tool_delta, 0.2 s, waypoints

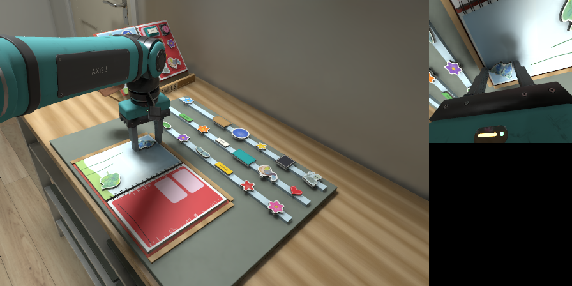R -135 452 609, 0 100 0, -78 0 -62, 55. Camera 492, 5 59 81, 100 -9 0

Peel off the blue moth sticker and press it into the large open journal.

R500499492500500500508
